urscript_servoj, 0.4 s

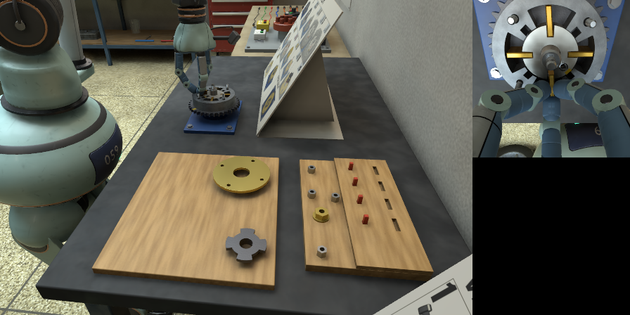R joints -26 7 140 -11 28 153, 261 122 940, -1 -4 -100, -47 -88 4, 3, tips 0 -9 147, 9 5 147, -8 5 146. Torso joints 282. Base. Camera 443 -610 1246, -11 82 -57, 99 11 -3
servoj([-0.4460, 0.1199, 2.4364, -0.1884, 0.4968, 2.6743])
rq_move(249)
set_thumb([0.000, -0.009, 0.147])
set_index([0.009, 0.005, 0.147])
set_middle([-0.008, 0.005, 0.146])
set_torso([0.282])
set_base([0.000, 0.000, 0.0000])

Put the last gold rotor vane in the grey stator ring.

servoj([-0.4456, 0.1196, 2.4355, -0.1873, 0.4988, 2.6729])
rq_move(251)
set_middle([-0.008, 0.006, 0.146])
